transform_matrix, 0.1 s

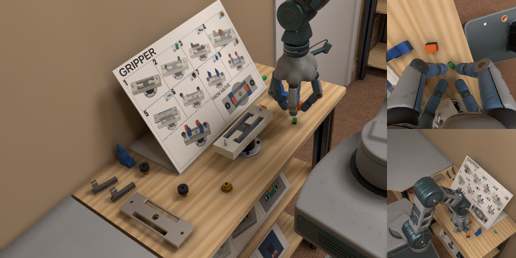R 378 -127 60, 0 0 -100, -50 87 0, 27, tips 0 -23 157, 24 0 158, 0 23 158, -23 0 158. Base. Camera -123 581 722, 62 -46 -64, -68 -72 -14
matrix: -0.868 -0.496 0.001 0.378 -0.496 0.868 0.005 -0.127 -0.003 0.004 -1.000 0.060; gripper: 0.027; thumb: 0.000 -0.023 0.157; index: 0.024 0.000 0.158; middle: 0.000 0.023 0.158; ring: -0.023 0.000 0.158
base: 0.000 0.000 0.000

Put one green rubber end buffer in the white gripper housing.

matrix: -0.869 -0.495 0.002 0.378 -0.495 0.869 0.004 -0.127 -0.004 0.003 -1.000 0.056
